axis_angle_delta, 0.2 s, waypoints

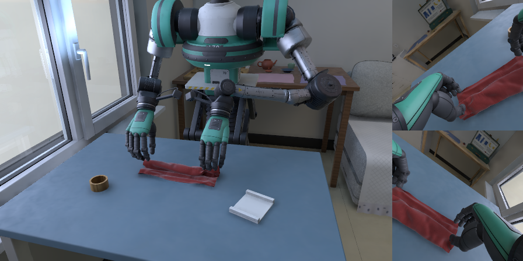R 448 -133 60, 0 7 -100, 100 0 0, 28, tips 15 26 124, 21 68 126, 4 68 125, -13 69 121, -28 70 109. L 451 61 57, -1 -6 -100, -100 -1 1, 28, tips 15 -25 124, 21 -68 126, 4 -68 125, -13 -68 122, -28 -71 109. Base. Camera 1180 264 478, -88 -29 -39, -30 95 -3

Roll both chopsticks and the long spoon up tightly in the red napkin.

right position: 2.5 -0.2 -0.3; rotation: -0.92 0.40 0.01 1.3; gripper: 2.9; thumb: 0.0 0.0 0.0; index: 0.0 0.0 0.0; middle: 0.0 0.1 0.0; ring: 0.0 0.0 0.0; little: 0.0 0.0 0.0
left position: 2.4 0.3 -0.2; rotation: 0.99 0.12 -0.02 1.5; gripper: 3.0; thumb: 0.0 0.1 0.0; index: 0.0 -0.1 0.0; middle: 0.0 -0.1 0.0; ring: 0.0 0.0 0.0; little: 0.0 0.0 0.0
base: 0.0 0.0 0.0
